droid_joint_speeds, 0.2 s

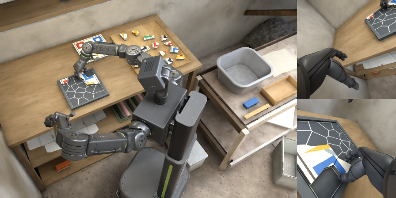R joints 83 20 -90 37 122 -67 -68, 664 -140 31, -1 -1 -100, 25 97 -2, 36, tips 13 14 105, 20 60 105, 5 64 106, -8 36 47, -18 35 43. L joints -33 133 16 117 76 -26 58, 519 270 110, 0 -1 -100, -98 18 0, 79, tips 13 7 104, 20 -85 106, 5 -85 105, -8 -34 55, -18 -33 50. Torso joints 641. Base. Camera -242 790 1492, 25 -54 -80, -87 -48 6

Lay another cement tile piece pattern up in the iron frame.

[0.00, 0.00, 0.00, 0.00, 0.00, 0.00, 0.00, 0.74, -0.003, -0.040, 0.010, 0.003, 0.017, 0.001, -0.002, 0.017, 0.007, 0.000, 0.000, 0.000, 0.000, 0.000, 0.000, 0.00, 0.00, 0.00, 0.00, 0.00, 0.00, 0.00, 0.02, 0.000, 0.000, 0.000, 0.000, 0.000, 0.000, 0.000, 0.000, 0.000, 0.000, 0.000, 0.000, 0.000, 0.000, 0.000, 0.000, 0.000, 0.000, 0.00]
